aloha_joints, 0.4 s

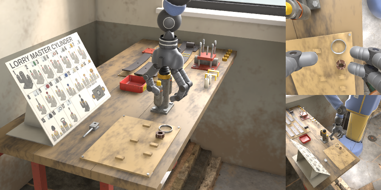R joints 114 17 -121 106 -63 15 28, 721 -11 121, 0 -2 -100, -85 53 -1, 51, tips 0 -37 161, 15 36 162, -15 36 162. Torso joints 684. Base. Camera 774 1106 629, 2 -91 -41, -100 -3 2
[1.984, 0.294, -2.112, 1.846, -1.093, 0.270, 0.494, 0.33, 0.000, -0.037, 0.161, 0.015, 0.036, 0.162, -0.015, 0.036, 0.162, 0.684, 0.000, 0.000, 0.000]

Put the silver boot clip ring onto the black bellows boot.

[1.889, 0.229, -2.119, 1.782, -1.065, 0.201, 0.628, 0.33, 0.000, -0.038, 0.161, 0.015, 0.036, 0.162, -0.015, 0.036, 0.163, 0.684, 0.000, 0.000, 0.000]
